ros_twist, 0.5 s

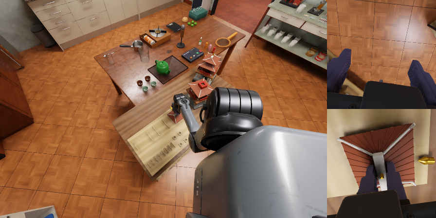R 154 -583 861, -1 0 -100, 76 -65 -1, 19. L 321 480 1068, 0 0 -100, 0 -100 0, 94. Base. Head -80 60. Camera 172 -65 1812, 9 -49 -87, -98 -18 0

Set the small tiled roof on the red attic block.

right_twist: {linear: {x: 0.000, y: -0.002, z: 0.043}, angular: {x: 0.00, y: 0.00, z: 0.00}}
right_gripper: {position: 0.000}
left_twist: {linear: {x: 0.000, y: 0.000, z: 0.000}, angular: {x: 0.00, y: 0.00, z: 0.00}}
left_gripper: {position: 0.094}
cmd_vel: {linear: {x: 0.000, y: 0.000}, angular: {z: 0.000}}
head: {pan: 0.00, tilt: 0.00}
